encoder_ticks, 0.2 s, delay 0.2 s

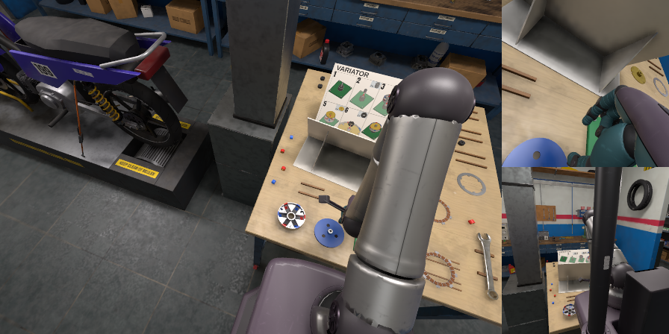R joints -6 54 -7 134 8 -44 12, 409 -22 111, 0 1 -100, 96 -28 0, 25, tips 15 19 124, 15 75 126, 6 43 74, -10 41 65, -21 40 59. Torso joints 882. Base. Camera 8 178 913, 50 18 -85, 34 -94 0
1985,2662,1971,3577,2143,1548,2185,25,15,19,124,15,75,126,6,43,74,-10,41,65,-21,40,59,882,0,0,2048

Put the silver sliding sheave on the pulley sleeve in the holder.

1705,2688,2053,3539,2531,1568,2137,25,15,19,124,15,74,126,6,43,74,-10,40,66,-22,39,60,882,0,0,2048
